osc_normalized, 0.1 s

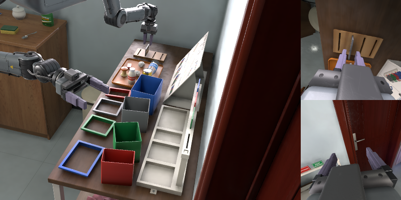R 438 -246 1194, 100 0 -4, 0 -100 0, 94. L 10 726 876, 0 -1 -100, 94 33 0, 29. Base. Camera 994 -856 1797, -40 70 -59, 83 56 9

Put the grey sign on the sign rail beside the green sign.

[0.000, 0.000, 0.000, 0.000, 0.000, 0.000, -1.00, 0.000, 0.000, -0.075, 0.000, 0.000, 0.000, 0.39, 0.000, 0.000, 0.000]
